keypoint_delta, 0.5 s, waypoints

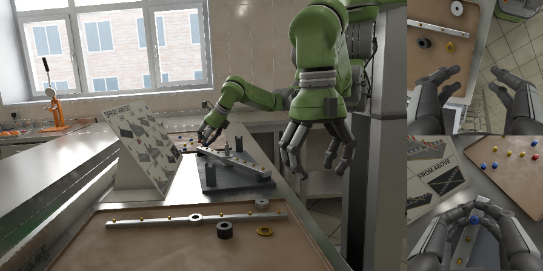R -14 240 1071, -48 80 37, 61 0 79, 0, tips 18 -7 146, 18 6 146, -18 13 146, -18 -17 147. L 200 178 487, 0 100 0, 99 0 15, 55, tips 19 36 146, 18 -35 146, -18 -36 146, -18 35 146. Base. Camera 327, -1 20 98, 100 7 0

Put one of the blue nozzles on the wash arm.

R500505500500500499500500499t500502499i500496498m500495498r500505498 L500500500496501499505501500t500499500i500500500m500500500r500500500 B500500500
